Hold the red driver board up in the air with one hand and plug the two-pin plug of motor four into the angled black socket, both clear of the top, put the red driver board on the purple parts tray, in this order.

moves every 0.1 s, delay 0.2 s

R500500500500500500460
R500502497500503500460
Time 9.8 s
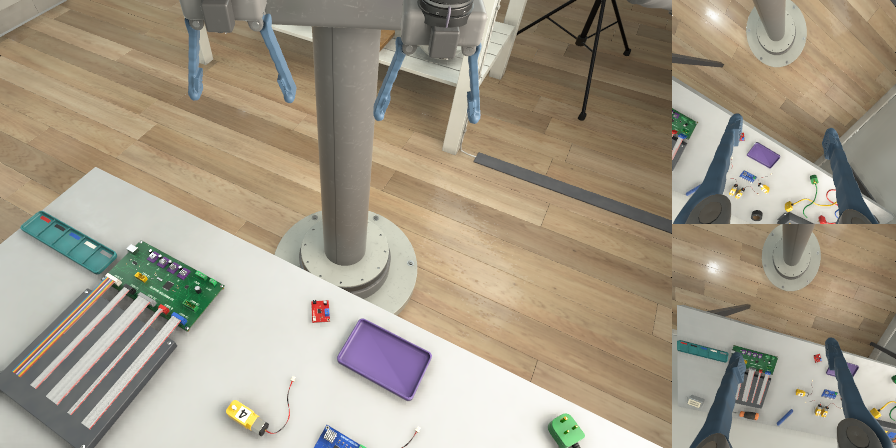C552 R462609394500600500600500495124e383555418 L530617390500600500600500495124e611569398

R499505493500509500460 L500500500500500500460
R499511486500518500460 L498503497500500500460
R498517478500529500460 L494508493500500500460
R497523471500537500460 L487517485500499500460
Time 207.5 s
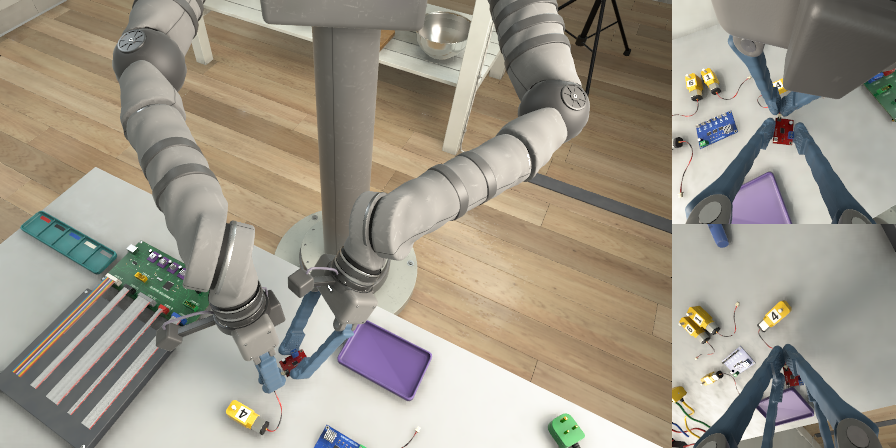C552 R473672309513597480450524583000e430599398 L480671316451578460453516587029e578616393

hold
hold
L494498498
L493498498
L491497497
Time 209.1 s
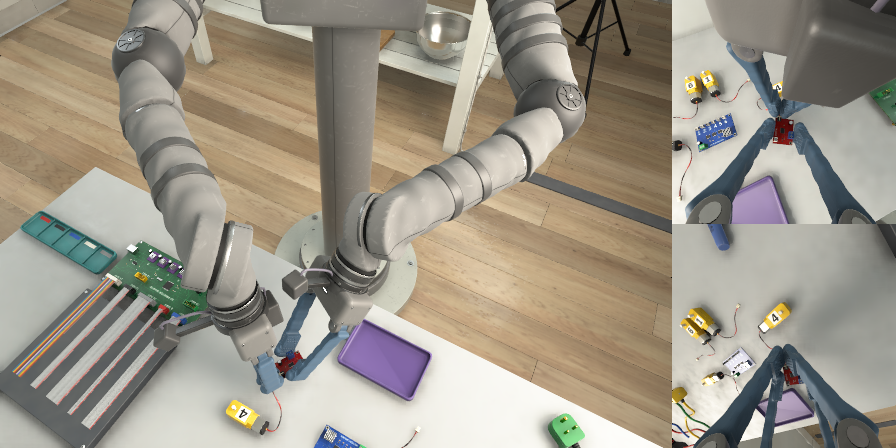C552 R473672309513597480450524583000e429599398 L479671315451578460453516587029e577616393

L505501502
L504501501
hold
hold
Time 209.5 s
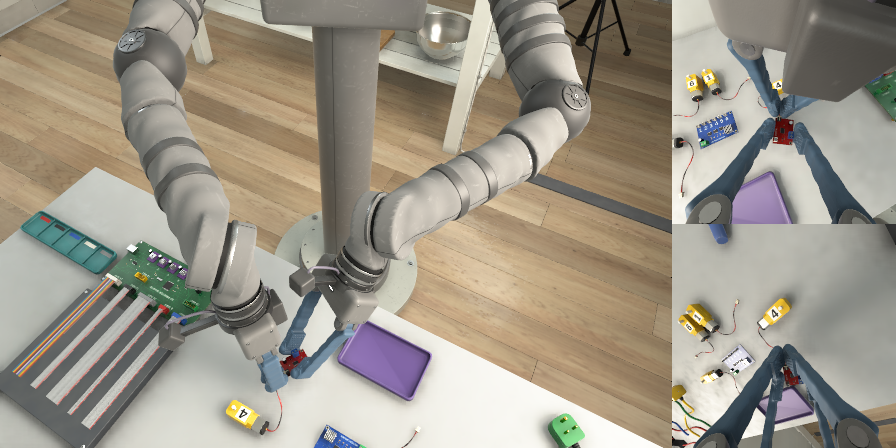C552 R474672309514597480450524583000e430599398 L481671316451577460453516587029e579617393

L501500500
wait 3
L501500501
hold
L502500501
L502500501
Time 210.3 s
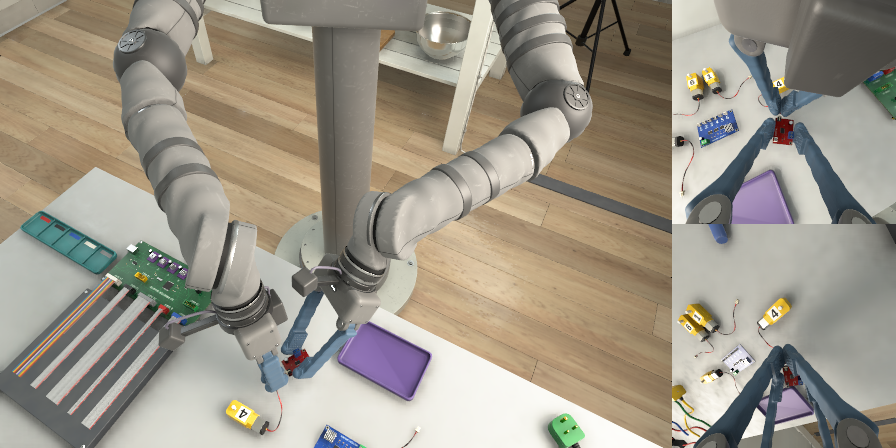C552 R474672309514597480450524583000e430599398 L482671316451577460453516587029e580617393

L502500501
hold
hold
hold
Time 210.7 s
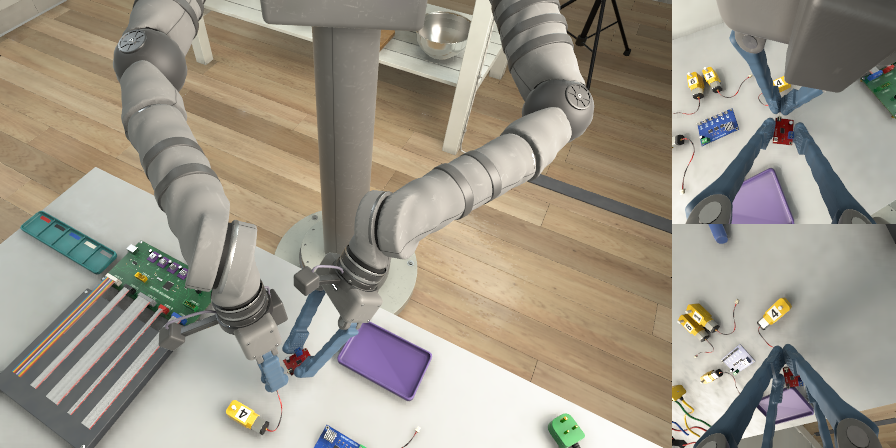C552 R474672309514597480450524583000e430599398 L482671317451577460453516587029e580617394

R501500501
R502500501500500500513
R502500501
hold
R501500501
hold
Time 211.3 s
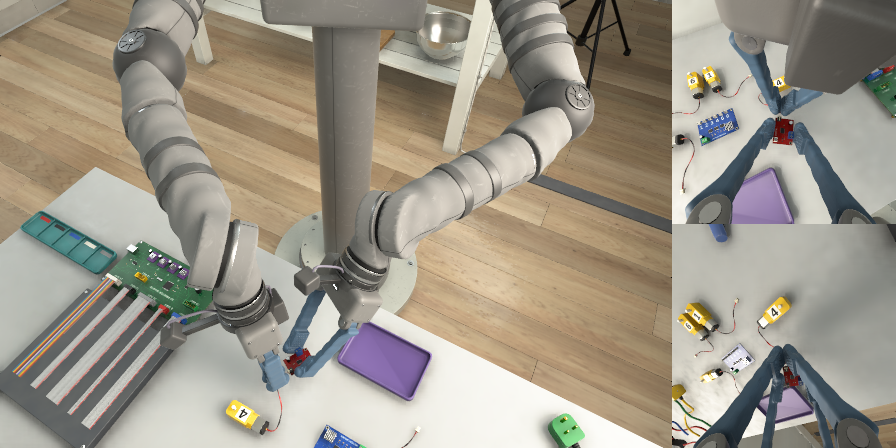C552 R475672310514597480450524583000e430599398 L482671317451577460453516587029e580617394

hold
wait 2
R499500499 L501500501
R498499499 L503500502
R497495499 L506500503
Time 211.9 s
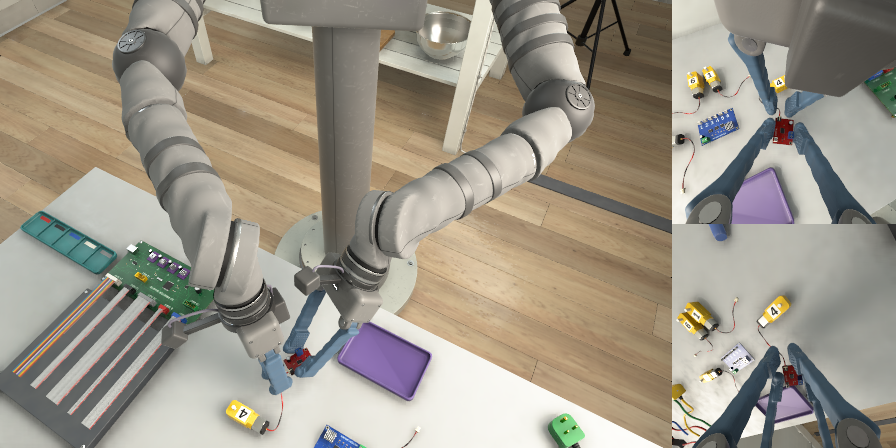C552 R475672310514597480450524583013e429599398 L482671317451577460453516587029e580617394

R495491500 L508500504
R490483502501500501500 L510500505501501499500
R484477506502499503500 L513500506
R476472512503497506500 L517501506503501498500
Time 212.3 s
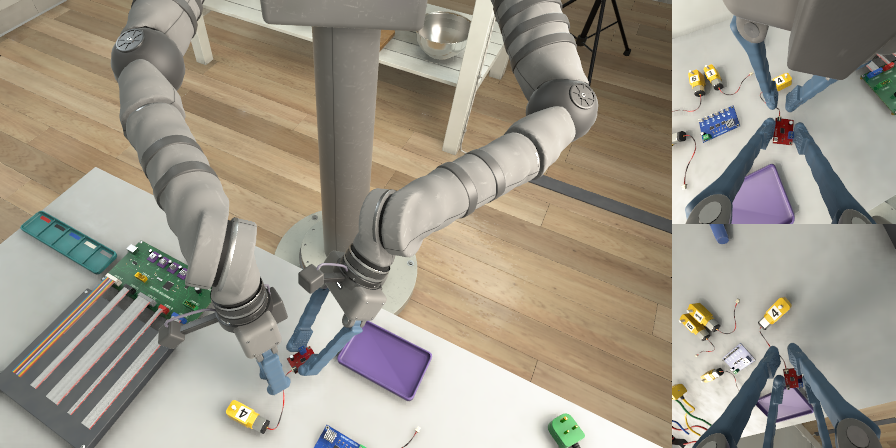C552 R474671310514597480450525583013e429598398 L484671317451577459453516587029e582617394

R470473518504495509500 L521501505505500498500
R464475522505494511500 L522501505506500497500
R461479525506494512500 L524500504507500497500
R459480526506494512500 L523500504507501497500
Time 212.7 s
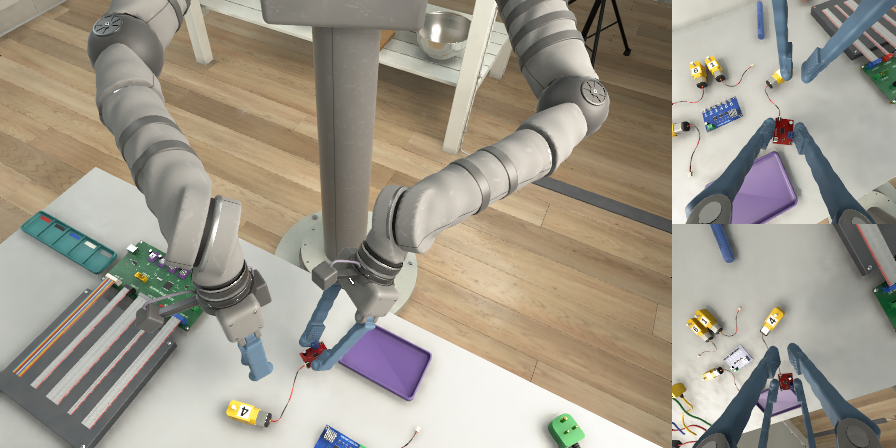C552 R467662313509598482447520582013e422593398 L489671319452579462454514588029e586616395

R460481525506495512500 L524500504507501496500
R467484521505496510500 L524501504506500496500
R476488516504497508500 L524501505507500496500
R486493509503498505500 L524502504507500496500
